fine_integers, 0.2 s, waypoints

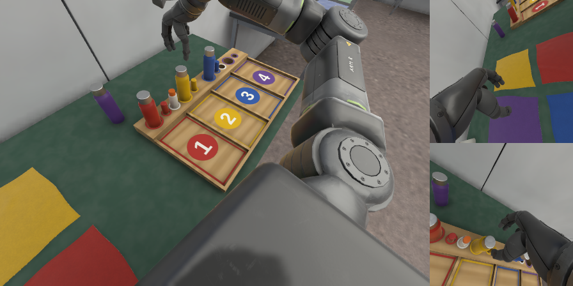R 534 -331 1028, 0 0 -100, 100 3 0, 56, tips 15 11 124, 23 82 125, 6 82 126, -10 41 66, -21 39 60. L 348 482 1004, 0 0 -100, -60 80 0, 56, tips 14 -11 124, 24 -82 125, 7 -83 125, -10 -41 66, -22 -39 59. Base. Head -43 54. Camera 85 -49 1317, 35 -40 -85, -68 -73 6
53432,-33084,102812,-21827,-22564,-33,5612,1469,1116,12444,2339,8208,12522,598,8248,12569,-1014,4061,6620,-2117,3886,5959,34760,48221,100417,-9936,29784,31,5601,1445,-1121,12446,2378,-8186,12527,653,-8257,12541,-987,-4051,6570,-2162,-3934,5927,0,0,0,-7506,9491

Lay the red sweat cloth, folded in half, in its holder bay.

53453,-33159,103264,-21823,-22556,-33,5609,1454,1128,12445,2336,8227,12523,594,8233,12568,-1021,4090,6543,-2080,3879,5965,34771,48199,100422,-9939,29793,30,5654,1451,-1128,12448,2376,-8202,12528,657,-8272,12544,-990,-3988,6632,-2157,-3870,5945,0,0,0,-7502,9490
